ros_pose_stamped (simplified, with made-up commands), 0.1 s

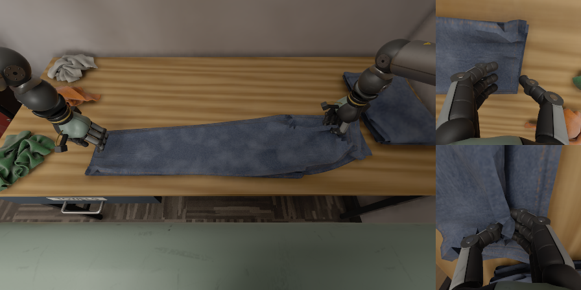R 549 -441 811, -1 0 -100, 100 -1 -1, 4, tips 0 -12 142, 23 5 145, 0 9 147, -23 2 144. L 452 431 854, 0 0 -100, 0 100 0, 37, tips 0 28 145, 23 -26 146, 0 -27 146, -23 -27 146. Base. Head 0 60. Camera 121 0 1429, 49 0 -87, 0 -100 0
right_pose: {position: {x: 0.5492, y: -0.4410, z: 0.8114}, orientation: {x: -0.709, y: -0.705, z: 0.001, w: 0.005}}
right_gripper: {position: 0.0036}
right_thumb: {thumb_x: 0.0000, thumb_y: -0.0122, thumb_z: 0.1420}
right_index: {index_x: 0.0230, index_y: 0.0050, index_z: 0.1455}
right_middle: {middle_x: 0.0000, middle_y: 0.0090, middle_z: 0.1473}
right_ring: {ring_x: -0.0230, ring_y: 0.0025, ring_z: 0.1440}
left_pose: {position: {x: 0.4523, y: 0.4305, z: 0.8540}, orientation: {x: 0.001, y: 1.000, z: 0.000, w: 0.000}}
left_gripper: {position: 0.0371}
left_thumb: {thumb_x: 0.0000, thumb_y: 0.0282, thumb_z: 0.1449}
left_index: {index_x: 0.0230, index_y: -0.0263, index_z: 0.1465}
left_middle: {middle_x: 0.0000, middle_y: -0.0266, middle_z: 0.1463}
left_ring: {ring_x: -0.0230, ring_y: -0.0267, ring_z: 0.1464}
base: {forward: 0.0000, left: 0.0000, turn_left: 0.000}
head: {pan: 0.001, tilt: 1.052}

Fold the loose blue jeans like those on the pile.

right_pose: {position: {x: 0.5509, y: -0.4407, z: 0.8095}, orientation: {x: -0.709, y: -0.705, z: 0.004, w: 0.002}}
right_gripper: {position: 0.0559}
right_thumb: {thumb_x: 0.0000, thumb_y: -0.0428, thumb_z: 0.1448}
right_index: {index_x: 0.0230, index_y: 0.0382, index_z: 0.1466}
right_middle: {middle_x: 0.0000, middle_y: 0.0341, middle_z: 0.1466}
right_ring: {ring_x: -0.0230, ring_y: 0.0340, ring_z: 0.1466}
left_pose: {position: {x: 0.4524, y: 0.4306, z: 0.8539}, orientation: {x: 0.001, y: 1.000, z: 0.000, w: 0.000}}
left_gripper: {position: 0.0374}
left_thumb: {thumb_x: 0.0000, thumb_y: 0.0281, thumb_z: 0.1445}
left_index: {index_x: 0.0230, index_y: -0.0269, index_z: 0.1466}
left_middle: {middle_x: 0.0000, middle_y: -0.0265, middle_z: 0.1465}
left_ring: {ring_x: -0.0230, ring_y: -0.0268, ring_z: 0.1463}
base: {forward: -0.0001, left: 0.0000, turn_left: 0.000}
